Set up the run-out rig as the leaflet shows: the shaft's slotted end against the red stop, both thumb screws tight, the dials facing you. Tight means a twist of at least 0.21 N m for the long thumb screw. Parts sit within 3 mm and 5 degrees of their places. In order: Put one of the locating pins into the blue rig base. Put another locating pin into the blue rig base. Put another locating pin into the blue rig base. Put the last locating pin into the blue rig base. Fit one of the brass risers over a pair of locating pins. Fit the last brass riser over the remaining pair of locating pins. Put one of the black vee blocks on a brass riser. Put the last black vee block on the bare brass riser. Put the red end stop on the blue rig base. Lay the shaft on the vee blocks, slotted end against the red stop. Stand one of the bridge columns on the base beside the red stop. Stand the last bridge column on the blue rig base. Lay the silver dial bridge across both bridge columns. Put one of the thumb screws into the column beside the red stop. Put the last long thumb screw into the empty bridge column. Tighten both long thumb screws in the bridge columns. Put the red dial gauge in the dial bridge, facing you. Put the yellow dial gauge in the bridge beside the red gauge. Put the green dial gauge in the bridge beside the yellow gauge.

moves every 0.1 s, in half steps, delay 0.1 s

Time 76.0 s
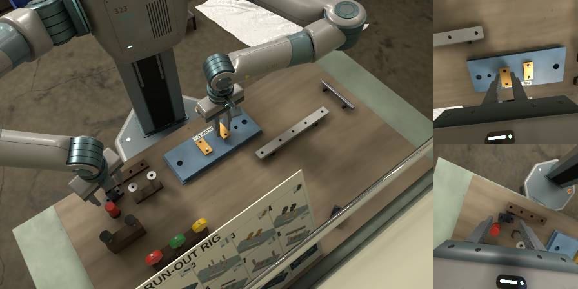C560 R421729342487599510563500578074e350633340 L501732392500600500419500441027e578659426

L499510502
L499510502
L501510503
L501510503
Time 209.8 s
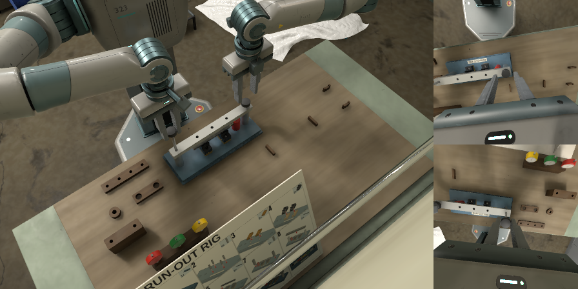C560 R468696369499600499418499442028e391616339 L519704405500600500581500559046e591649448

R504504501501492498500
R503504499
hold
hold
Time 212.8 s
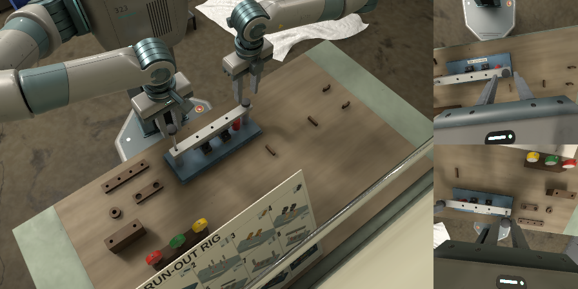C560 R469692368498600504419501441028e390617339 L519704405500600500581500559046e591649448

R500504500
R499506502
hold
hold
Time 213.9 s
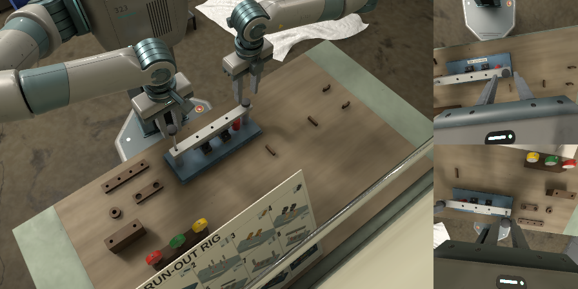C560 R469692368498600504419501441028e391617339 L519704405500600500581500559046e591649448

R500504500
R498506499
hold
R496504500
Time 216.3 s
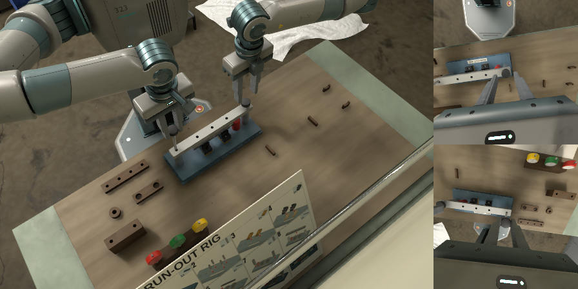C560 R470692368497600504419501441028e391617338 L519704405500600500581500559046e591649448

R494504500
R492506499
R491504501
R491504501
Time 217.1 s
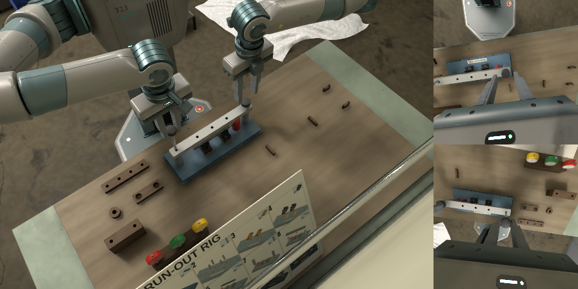C560 R469692368499600505419502441028e389618338 L519704405500600500581500559046e591649448

R494504504
hold
R496504505
hold
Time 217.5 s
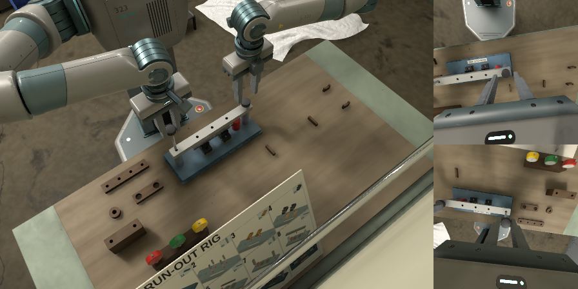C560 R468692368498600504419501441028e389618338 L519704405500600500581500559046e591649448

R498506506
R500506504
R502504505
hold
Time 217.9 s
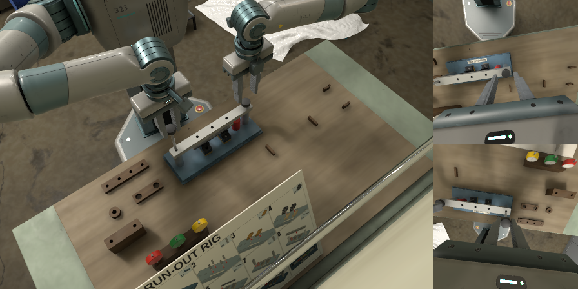C560 R469692369497600504419500441028e391617338 L519704405500600500581500559046e591649448

R502504505
R505504504
R507504505
hold
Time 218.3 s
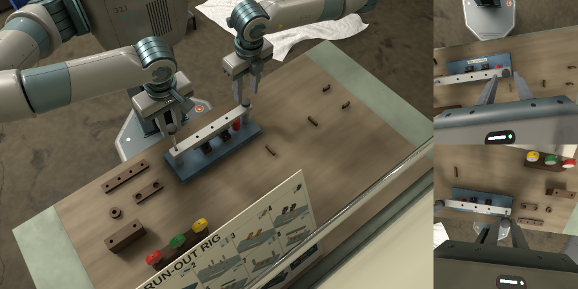C560 R469692369497600504419500441028e392617338 L519704405500600500581500559046e591649448

R503504503
hold
R499504502
hold
hold
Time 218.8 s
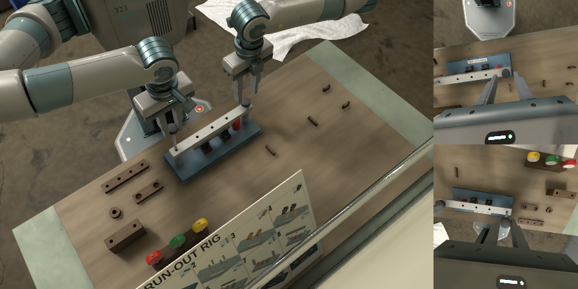C560 R469692369497600504419500441028e392617338 L519704405500600500581500559046e591649448

R499506502
hold
R502504501
R504504500
R503504499
R503506499
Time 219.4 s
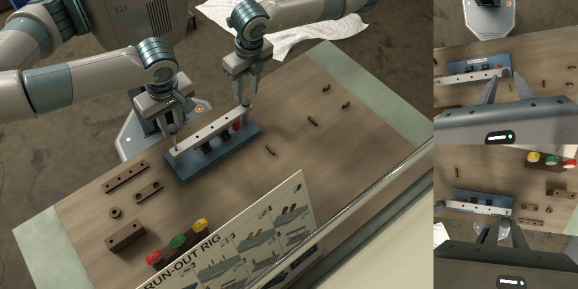C560 R470692369497600504419500441028e392617338 L519704405500600500581500559046e591649448

R500504500
R498504499
R498504499
R499504497
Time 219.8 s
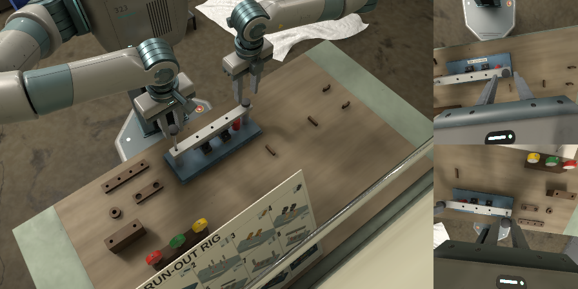C560 R470692368497600504419500441028e392618338 L519704405500600500581500559046e591649448

R497506497
R496504499
R494504500
R494504500
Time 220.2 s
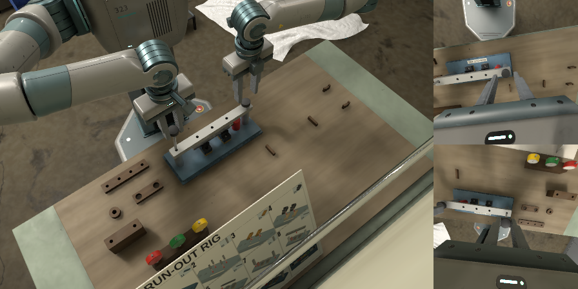C560 R470693368498600505419501441028e391618338 L519704405500600500581500559046e591649448

R493504497
R492504499
R490504498
R491504501
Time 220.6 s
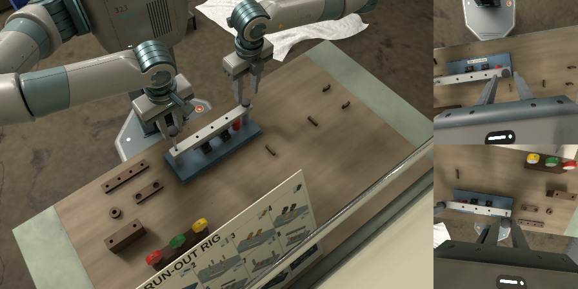C560 R470693367498600505419502441028e390619338 L519704405500600500581500559046e591649448

R496506500
R497504501
hold
R497506501
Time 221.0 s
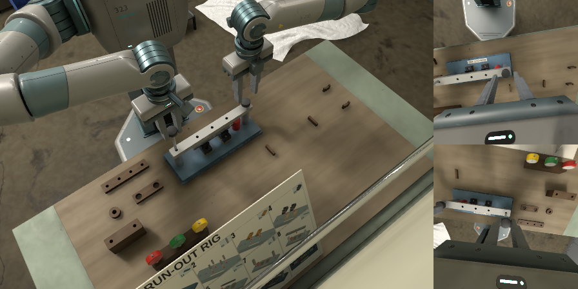C560 R469693367498600505419501441028e390619338 L519704405500600500581500559046e591649448

hold
R495504502
R493504502
R490504503
R489504502
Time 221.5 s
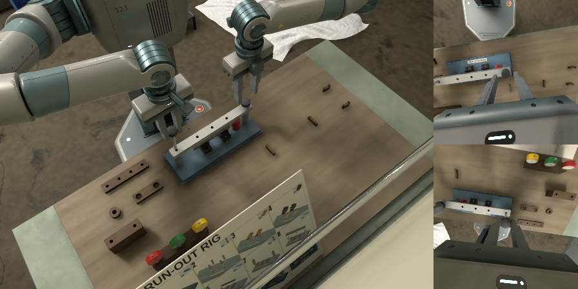C560 R469693367498600504419501441028e390619338 L519704405500600500581500559046e591649448

hold
R492504503
R492506503
hold
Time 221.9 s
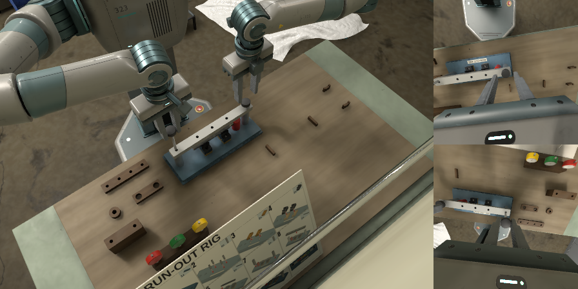C560 R468693368499600505419502441028e389619338 L519704405500600500581500559046e591649448

R494504504
hold
R496504505
hold
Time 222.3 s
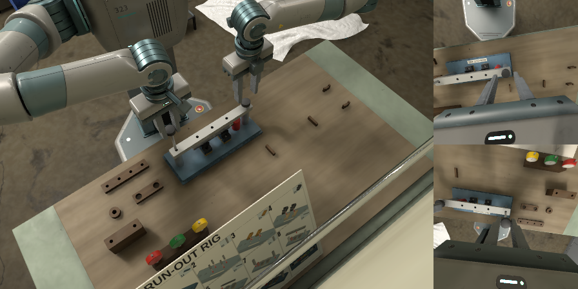C560 R468693368498600504419501441028e389618338 L519704405500600500581500559046e591649448

R498504506
hold
R498506506
R500504506
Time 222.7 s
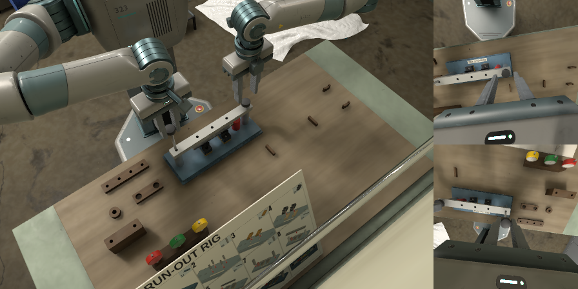C560 R468693369498600504419500441028e390618338 L519704405500600500581500559046e591649448

R502504507
R502504505
R503504503
R505504504
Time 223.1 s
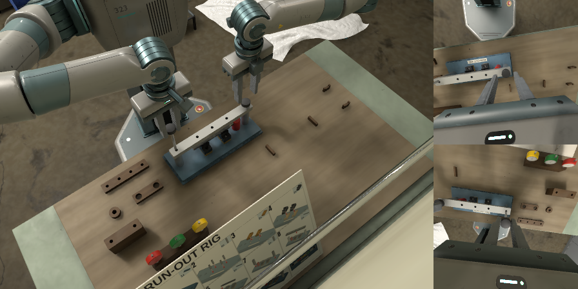C560 R468693369497600504419500441028e391618338 L519704405500600500581500559046e591649448

hold
R504504506
R499504502
hold
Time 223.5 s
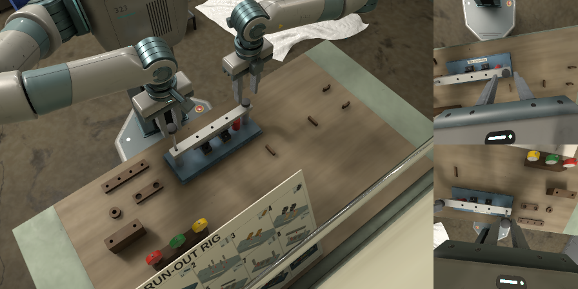C560 R469693369497600504419500441028e392618338 L519704405500600500581500559046e591649448

hold
R497504501
hold
R500506500
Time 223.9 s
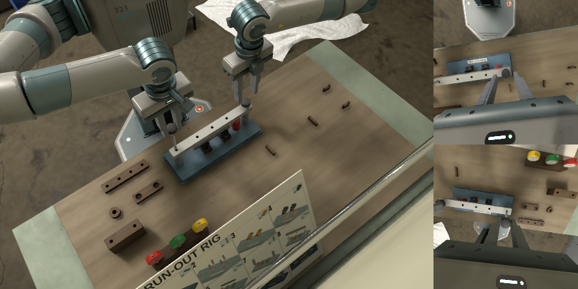C560 R469693369498600504419501441028e391618338 L519704405500600500581500559046e591649448

R504504501
hold
R504506501
R504504501
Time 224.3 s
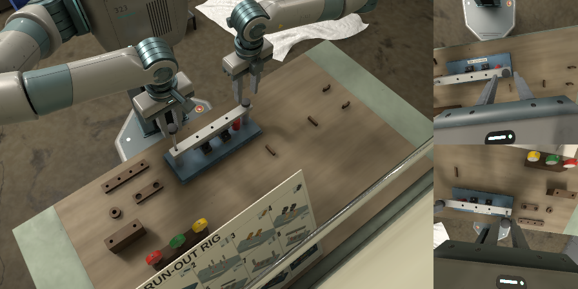C560 R469693369497600504419500441028e392618338 L519704405500600500581500559046e591649448

R504504501
hold
hold
R502504501
hold
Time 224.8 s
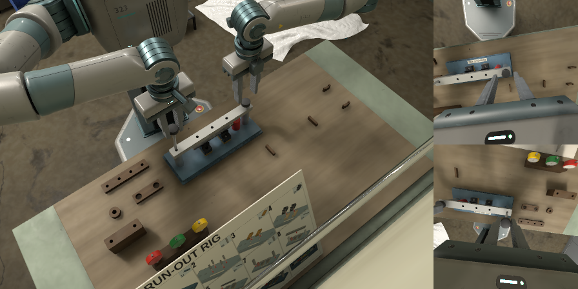C560 R470693369497600504419500441028e392618338 L519704405500600500581500559046e591649448

R501506498
hold
R498504499
R496504499
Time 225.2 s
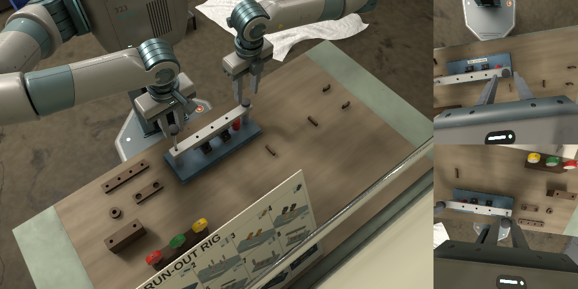C560 R470693368497600504419500441028e392619338 L519704405500600500581500559046e591649448

R497504497
hold
R494504498
hold
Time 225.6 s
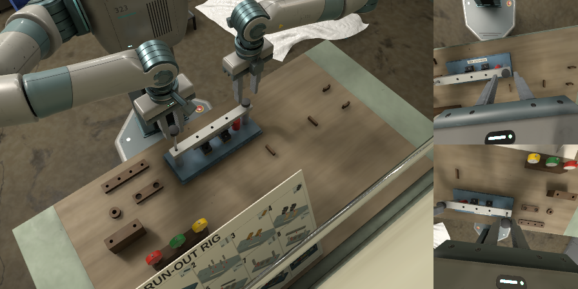C560 R470693368498600505419501441028e391619338 L519704405500600500581500559046e591649448

R492506499
R492506499
R490504498
hold
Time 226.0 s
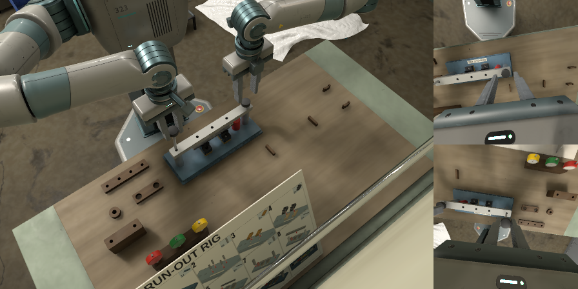C560 R470693367498600505419502441028e390619338 L519704406500600500581500559046e591649448

R497504503
R499506504
hold
hold
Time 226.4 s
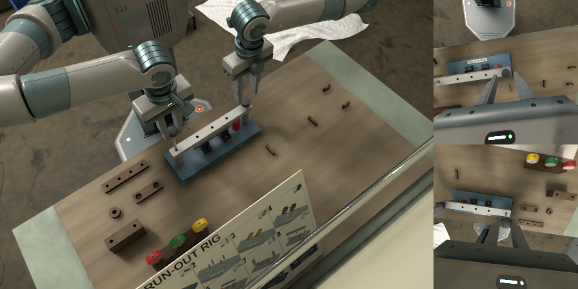C560 R470693367498600504419501441028e391619338 L519704405500600500581500559046e591649448

hold
R493506502
R491504501
hold
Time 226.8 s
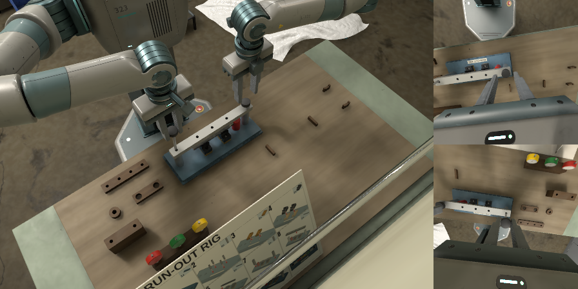C560 R470693367498600504419501441028e390619338 L519704405500600500581500559046e591649448

R490506503
R489506502
hold
R491504501
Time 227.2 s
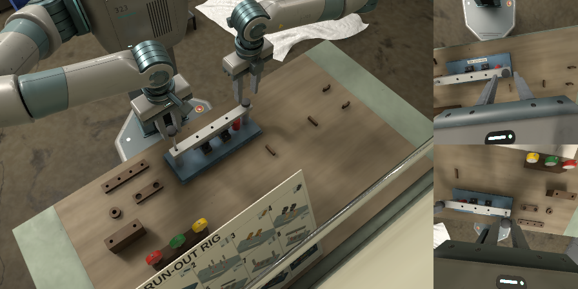C560 R469693368499600505419502441028e389620337 L519704406500600500581500559046e591649448

R493504502
hold
R494504504
R493506506
hold
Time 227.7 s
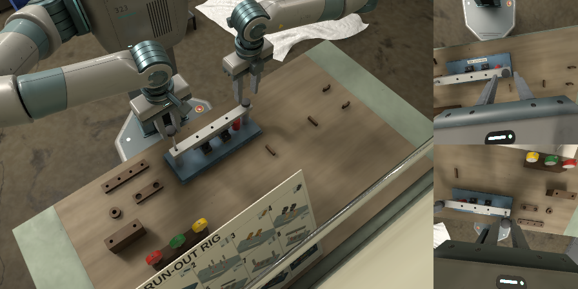C560 R468693368499600505419502441028e389619337 L519704405500600500581500559046e591649448

R494504504
R496504505
R499504504
R500504504
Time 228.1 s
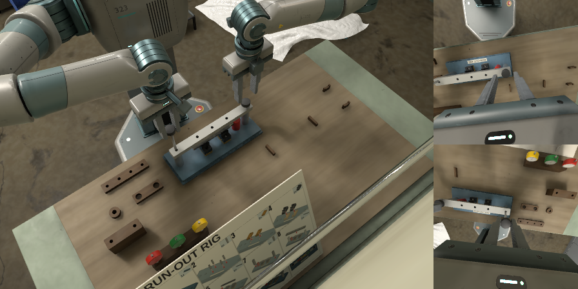C560 R468693368498600504419501441028e390619338 L519704405500600500581500559046e591649448

R502504505
hold
R502504505
R502504505
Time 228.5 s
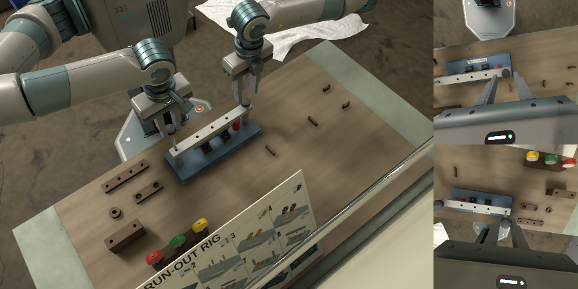C560 R468693369497600504419500441028e391619338 L519704405500600500581500559046e591649448

R505504504
R504504501
hold
R499504502
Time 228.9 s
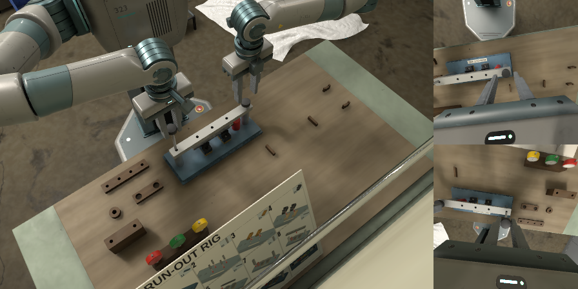C560 R469693369497600504419500441028e392619338 L519704405500600500581500559046e591649448

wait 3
R499506504
hold
hold
R497496501
hold
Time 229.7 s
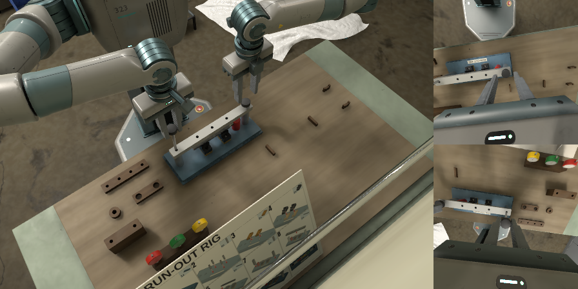C560 R469693369497600504419500441028e391619338 L519704405500600500581500559046e591649448

R497492501499500497500
R495490502497500497500
R495492502493500495500
R496496500493500495500
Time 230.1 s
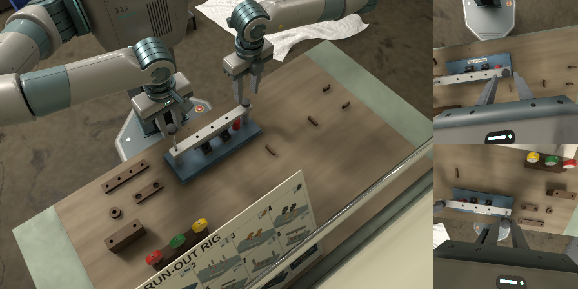C560 R469692369499600503419501441028e390618338 L519704405500600500581500559046e591649448

hold
hold
hold
hold
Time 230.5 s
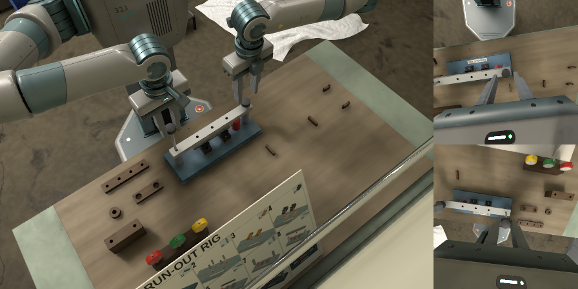C560 R469692368500600501419501441028e389618338 L519704405500600500581500559046e591649448

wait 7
R499500502
R499504502
R499508502
R499512502
R499512502
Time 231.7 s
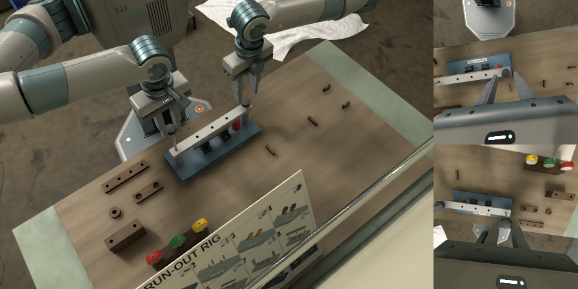C560 R469694368500600501419501441028e390619338 L519704405500600500581500559046e591649448

R499510502
R497508501
R497504503
R497502503
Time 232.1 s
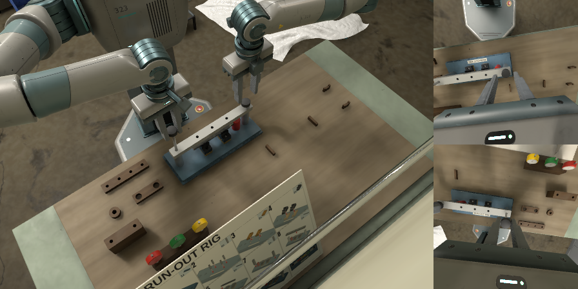C560 R469695369501600501419501441028e390620337 L519704405500600500581500559046e591649448

hold
R497498503
R496498505
hold
R496498505
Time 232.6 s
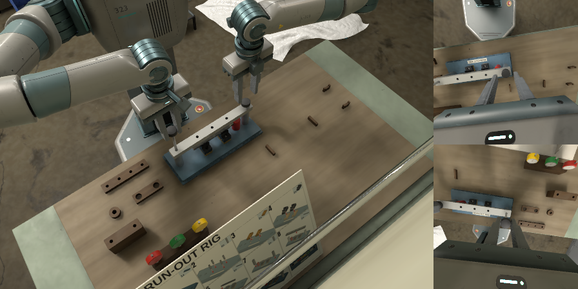C560 R469696369501600500419501441028e390620337 L519704405500600500581500559046e591649448

R496498505
hold
hold
hold
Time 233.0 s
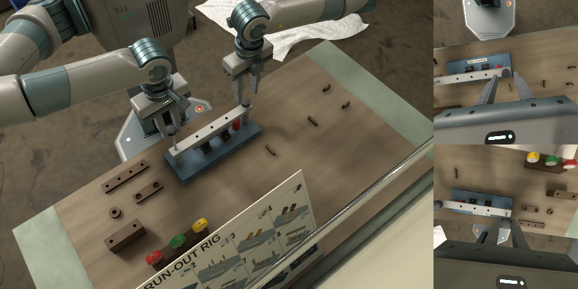C560 R468696369501600501419501441028e390620337 L519704405500600500581500559046e591649448

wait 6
R498500499
R498502499
R498504499
R500508500
R499510502
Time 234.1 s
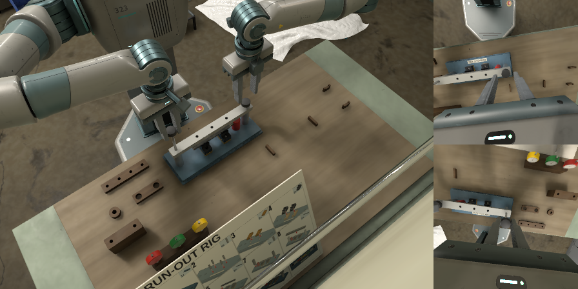C560 R468697369500600501419501441028e390621337 L519704405500600500581500559046e591649448

R499510502
R497510501
R498510499
R498508499
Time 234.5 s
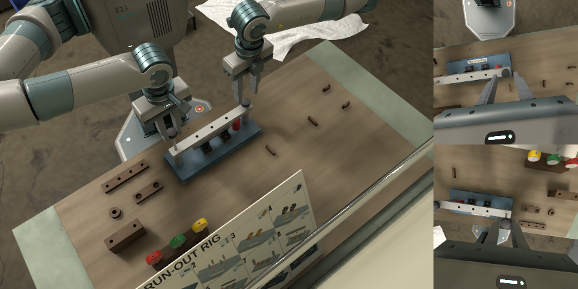C560 R468699369500600501419501441028e390622336 L519704405500600500581500559046e591649448

R499506502
hold
hold
hold
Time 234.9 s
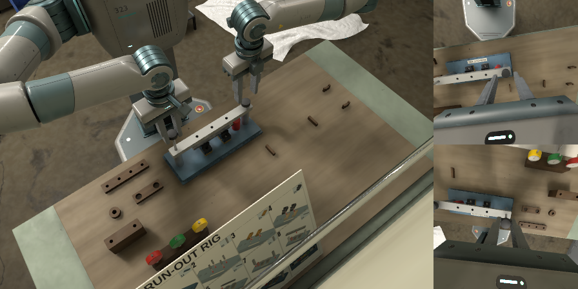C560 R469700369500600501419501441028e390623336 L519704405500600500581500559046e591649448

R497508501 L497510501
R497522501e503510497 L497522501
R497538501e507518494 L499534502
R499546502 L499540502
R497550501 L499536502
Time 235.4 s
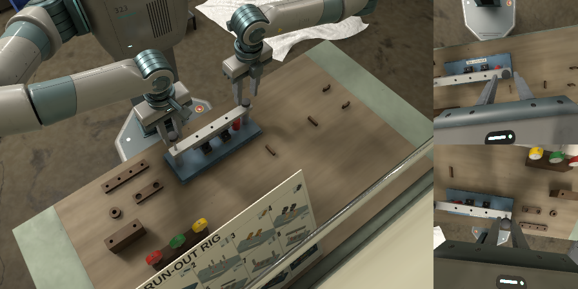C560 R468705369500600501419501441028e391625335 L519708405500600500581500559046e591652448

R499546502 L499528502
R497536501 L497514501
R497526501 L497506501
R497516501
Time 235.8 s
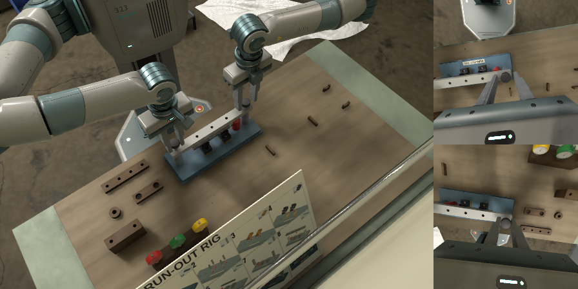C560 R468713369500600501419501441028e392630334 L519713405500600500581500559046e591655448

R499510502
R499504502
hold
hold
